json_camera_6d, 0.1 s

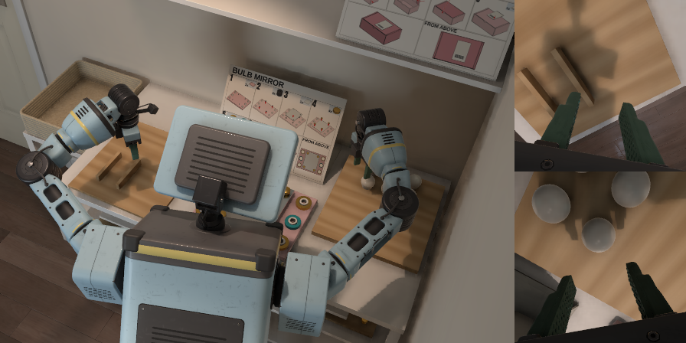R 338 -10 1862, 0 67 74, 37 68 -63, 55. L -388 -67 1811, -2 67 74, 35 70 -62, 43. Base. Camera 1470, 2 -68 -74
{"right": {"position": [0.338, -0.010, 1.862], "rotation": [0.927, -0.279, 0.249, 0.374, 0.684, -0.627], "gripper": 0.055}, "left": {"position": [-0.388, -0.067, 1.811], "rotation": [0.938, -0.242, 0.249, 0.347, 0.701, -0.623], "gripper": 0.043}, "base": [0.000, 0.000, 0.000]}

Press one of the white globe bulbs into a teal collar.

{"right": {"position": [0.365, -0.008, 1.872], "rotation": [0.947, -0.231, 0.224, 0.322, 0.698, -0.640], "gripper": 0.055}, "left": {"position": [-0.388, -0.067, 1.811], "rotation": [0.938, -0.242, 0.249, 0.347, 0.701, -0.623], "gripper": 0.043}, "base": [0.000, 0.000, 0.000]}
